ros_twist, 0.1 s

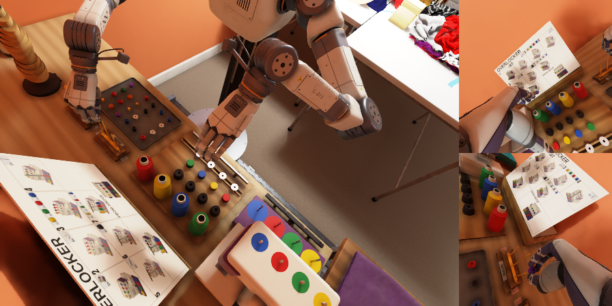R 631 -68 901, 0 0 -100, 77 64 0, 8, tips 15 34 124, 24 58 126, 6 57 126, -11 42 57, -22 42 52. L 500 290 1074, 0 0 -100, -100 0 0, 96, tips 15 12 123, 21 -106 124, 4 -106 125, -13 -107 122, -28 -104 102. Base. Camera 790 448 1550, -50 -19 -85, -65 73 22

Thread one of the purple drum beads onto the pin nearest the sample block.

right_twist: {linear: {x: 0.001, y: 0.001, z: -0.016}, angular: {x: 0.00, y: 0.00, z: 0.00}}
right_gripper: {position: 0.000}
right_thumb: {thumb_x: 0.000, thumb_y: 0.000, thumb_z: 0.000}
right_index: {index_x: 0.000, index_y: 0.000, index_z: 0.000}
right_middle: {middle_x: 0.000, middle_y: 0.000, middle_z: 0.000}
right_ring: {ring_x: 0.000, ring_y: 0.000, ring_z: 0.000}
right_little: {little_x: 0.000, little_y: 0.000, little_z: 0.000}
left_twist: {linear: {x: 0.000, y: 0.000, z: 0.000}, angular: {x: 0.00, y: 0.00, z: 0.00}}
left_gripper: {position: 0.096}
left_thumb: {thumb_x: 0.000, thumb_y: 0.000, thumb_z: 0.000}
left_index: {index_x: 0.000, index_y: 0.000, index_z: 0.000}
left_middle: {middle_x: 0.000, middle_y: 0.000, middle_z: 0.000}
left_ring: {ring_x: 0.000, ring_y: 0.000, ring_z: 0.000}
left_little: {little_x: 0.000, little_y: 0.000, little_z: 0.000}
cmd_vel: {linear: {x: 0.000, y: 0.000}, angular: {z: 0.00}}
